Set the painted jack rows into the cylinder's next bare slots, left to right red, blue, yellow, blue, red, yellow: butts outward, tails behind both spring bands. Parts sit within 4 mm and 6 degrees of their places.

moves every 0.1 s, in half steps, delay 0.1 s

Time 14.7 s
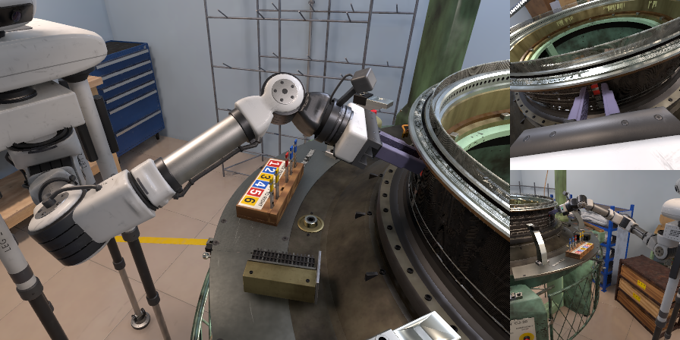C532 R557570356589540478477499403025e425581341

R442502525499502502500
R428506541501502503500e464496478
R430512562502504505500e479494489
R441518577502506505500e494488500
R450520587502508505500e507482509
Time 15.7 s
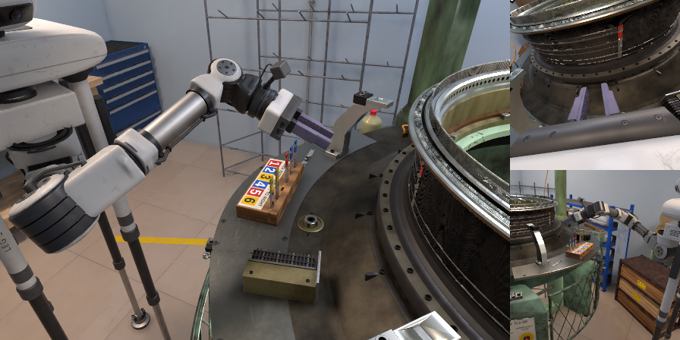C532 R529575389585545471468500405025e422574341

R449522585502506505500
R448528578502506505500
R448534562e526492526
R450538546501504503500e520502515
R460532527
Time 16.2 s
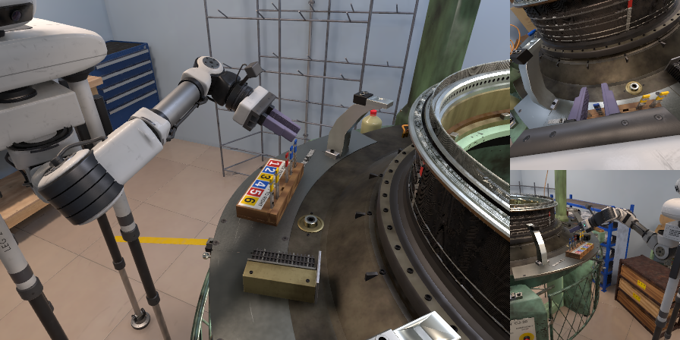C532 R515583412581549468463500407025e429569349

R474522515
R487512505
hold
hold
hold
R505510498
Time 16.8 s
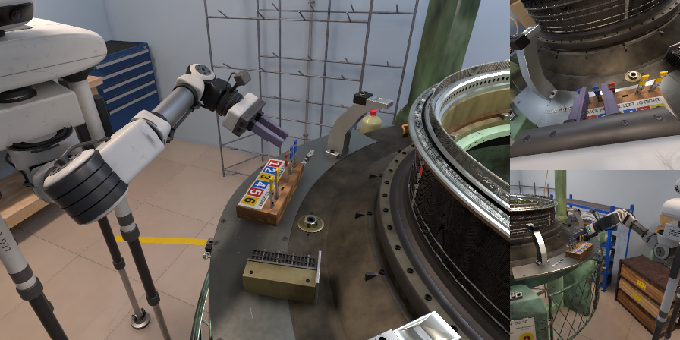C532 R510587415580550467462500408025e430569350

R510520498498500499500
R512526497
R512524497
R508518497
R505510498
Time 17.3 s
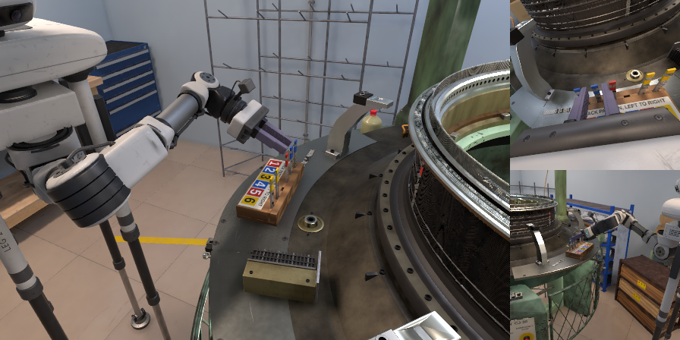C532 R512591414580549466462499408025e431571350

R503504499
hold
R500500500500500500476
hold
hold
hold
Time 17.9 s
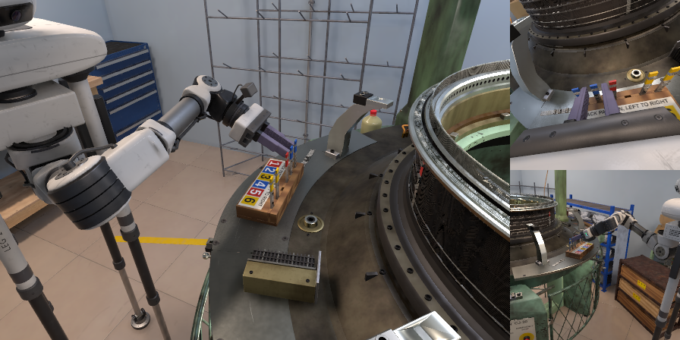C532 R513593413580549466462499408019e431571350

hold
hold
R500498500
R500480500
R500458500e497488503
R502430494498498499500e491478505
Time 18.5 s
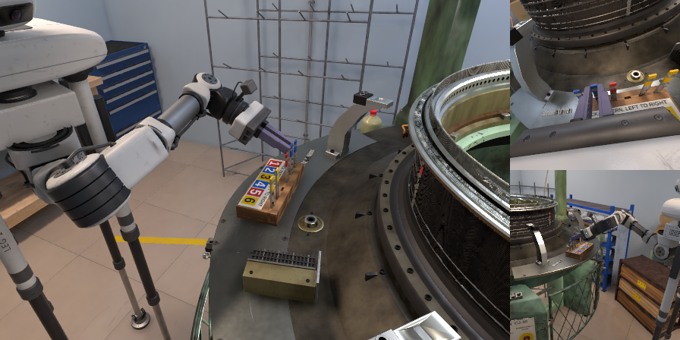C532 R513591413580549466462499408012e431570350

R509414484e485474500
R523422456498496495500e471488481
R537444427499494493500e460510461
R548466407498492490500e454528450
R550476402498490490500e454536450
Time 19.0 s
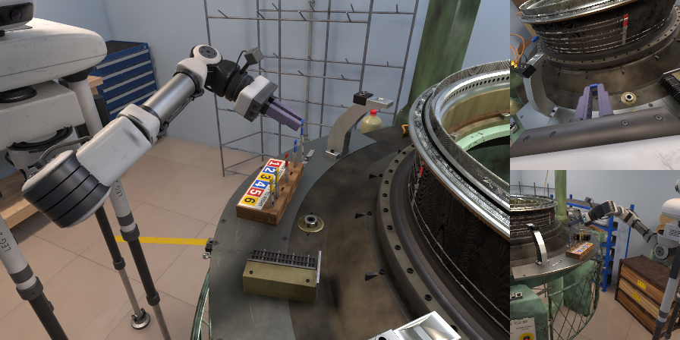C532 R519572402583546469465499406012e425568347

R550480402496490490500e458538456
R550480402497490488500e462538462
R550482402498490488500e468536469
R550482402498490490500e476536475
R553482405498492490500e487532484
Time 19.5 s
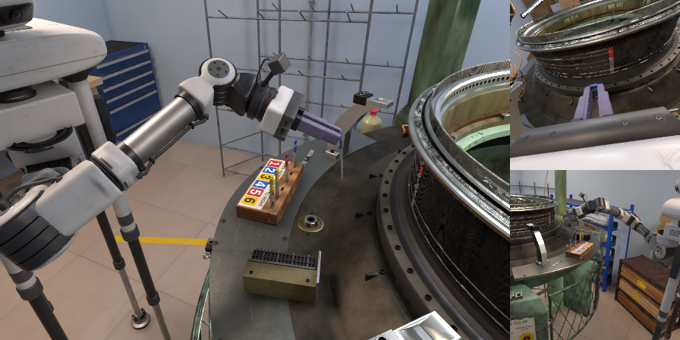C532 R532567375589538476474500403012e415577336

R557482411498492490500e496530490
R562484424497494492500
R562486441499496493500
R549492466
R533496488501498498500
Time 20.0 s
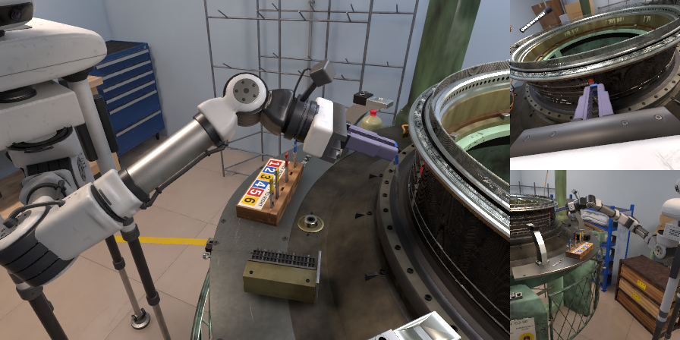C532 R547564355593531480479499402012e415583335

R519498497
hold
R502500501
hold
hold
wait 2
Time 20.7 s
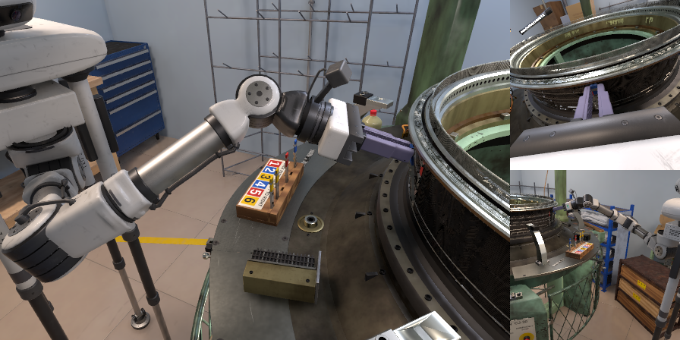C532 R551563354593531481480500402012e418583336

R504500500499500502500
R509500499498500504500
R511502500
R510502498
R507502499
R505500498
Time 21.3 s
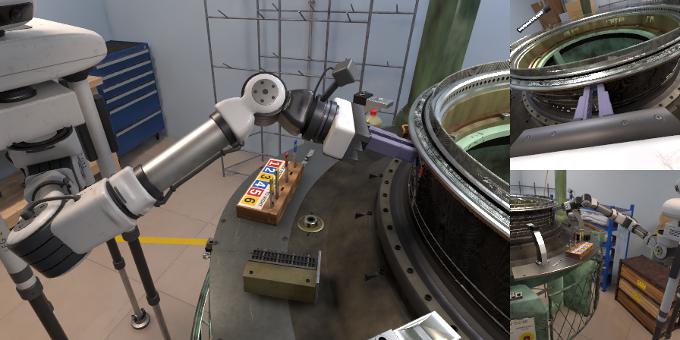C532 R552564353593532481480499402012e420582337

R504500500
R506502500
R506504500501500503500
R505506498
R505506498500500504500
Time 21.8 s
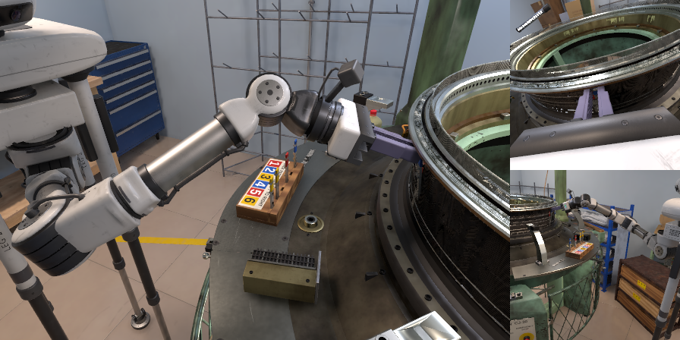C532 R554564353592533481480499402012e421582338

R508508497500500504500
R507508499502500505500
R506510500
R504510500500500504500
R503510497500500504500
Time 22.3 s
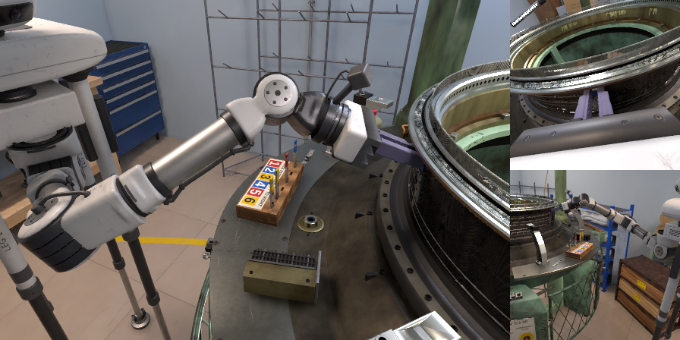C532 R556566353591537481480499402012e423581339

R503508499500500504500
R503510499500500504500
R502510501500502504500
R500508500
R500504500
